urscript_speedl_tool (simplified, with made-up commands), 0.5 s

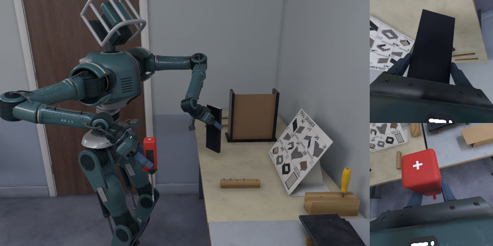R -125 539 1016, 72 69 2, 1 1 -100, 42. L 137 611 1539, 58 66 48, -62 -2 78, 95. Base. Camera 829, 0 36 93, 100 1 0

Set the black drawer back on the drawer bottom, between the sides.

right: speedl(in_tool([0.000, 0.000, 0.000, 0.00, 0.00, 0.00]), a=5)
right: rq_move(181)
left: speedl(in_tool([0.000, 0.000, 0.000, 0.00, 0.00, 0.00]), a=5)
left: rq_move(58)
set_base([0.005, 0.130, 0.211])
